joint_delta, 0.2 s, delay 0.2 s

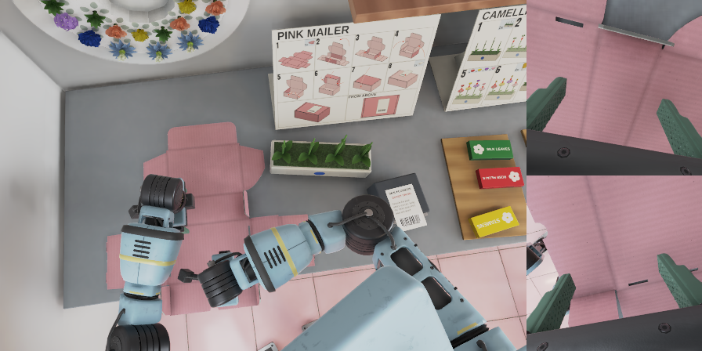R joints 94 2 -91 92 66 -90 19, 409 70 73, 7 -3 -100, 94 -32 8, 90. L joints 83 7 -51 56 46 -97 -74, 614 111 65, 0 0 -100, 94 -33 0, 99. Torso joints 436. Base. Camera 369 -1 1015, 24 -12 -96, -43 -90 0

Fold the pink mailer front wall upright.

R482421458493434483583500 L501499500499500501499500 B500500500
